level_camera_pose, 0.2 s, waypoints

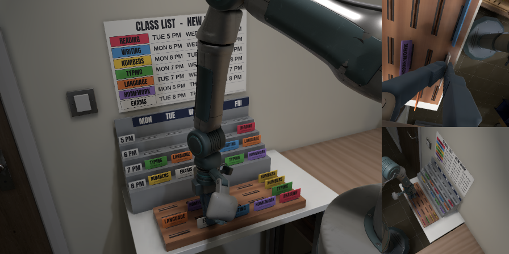R 20 567 661, 1 100 -1, 35 -1 -94, 2. Camera 591, -3 39 92, 100 7 0
R505642415501600499535499406002

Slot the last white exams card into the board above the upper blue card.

R505642415501600499535499406000
